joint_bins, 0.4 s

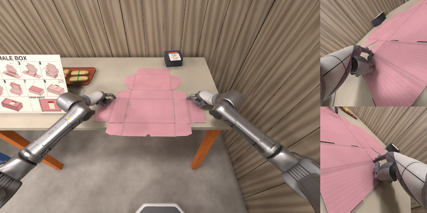R joints 23 39 -33 103 37 -48 11, 674 -210 773, 20 12 -97, 82 52 23, 0, tips 27 86 102, 31 119 131, 6 44 70, -11 41 64. L joints 17 44 -26 102 36 -47 14, 670 316 771, 21 -8 -97, -90 37 -23, 0, tips 27 -85 102, 31 -119 129, 5 -44 70, -11 -40 63. Torso joints 695. Base. Head 0 49. Camera 132 1 1390, 66 0 -75, 1 -100 0

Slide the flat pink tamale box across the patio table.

115 154 132 146 154 131 115 0 128 128 128 128 128 128 128 128 128 128 128 128 125 140 118 150 147 124 112 0 128 128 128 127 131 130 128 128 128 128 128 128 128 128 128 128 128 128
